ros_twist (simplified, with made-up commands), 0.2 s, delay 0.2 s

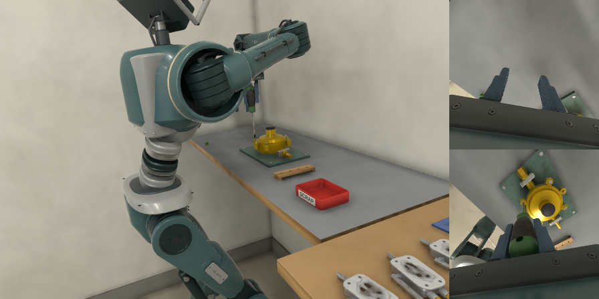R 373 131 213, 1 -3 -100, 86 -51 2, 32. L 483 402 134, 0 0 -100, 50 -87 0, 50. Base. Camera -234 -866 380, 41 87 -29, 88 -45 -11

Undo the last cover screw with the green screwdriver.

right_twist: {linear: {x: 0.001, y: -0.001, z: -0.001}, angular: {x: 0.00, y: -0.01, z: -2.14}}
right_gripper: {position: 0.000}
left_twist: {linear: {x: 0.000, y: 0.000, z: 0.000}, angular: {x: 0.00, y: 0.00, z: 0.00}}
left_gripper: {position: 0.050}
cmd_vel: {linear: {x: 0.000, y: 0.000}, angular: {z: 0.00}}
